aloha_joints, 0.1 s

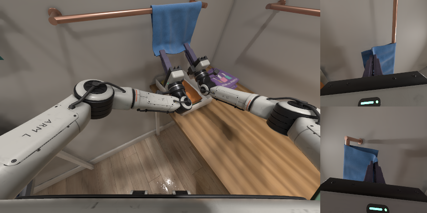R joints 67 27 -90 56 -95 -47 83, 772 -138 1041, 80 39 45, 42 18 -89, 6. L joints 79 -10 -113 64 -21 -104 19, 653 -9 1055, 86 31 41, -38 -16 91, 3. Torso joints 314. Base. Head 0 50. Camera 147 0 1279, 64 0 -77, 0 -100 0
[1.377, -0.166, -1.980, 1.115, -0.368, -1.823, 0.334, 0.02, 1.176, 0.473, -1.574, 0.973, -1.665, -0.822, 1.446, 0.04, 0.314, 0.000, 0.000, 0.000, 0.001, 0.872]

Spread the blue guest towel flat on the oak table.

[1.377, -0.166, -1.980, 1.116, -0.367, -1.823, 0.334, 0.01, 1.175, 0.470, -1.574, 0.970, -1.665, -0.823, 1.445, 0.04, 0.314, 0.000, 0.000, 0.000, 0.001, 0.871]
